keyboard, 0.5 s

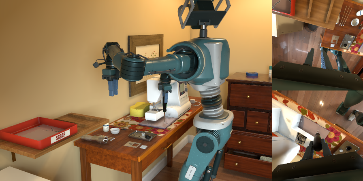R 177 429 1709, 2 97 26, 20 25 -95, 25. L -112 287 1286, 0 100 1, 48 0 88, 24. Base. Camera 1382, 0 21 98, 100 2 0

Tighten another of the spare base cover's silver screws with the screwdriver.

R> a2 w1 k1 q57 l16 x25
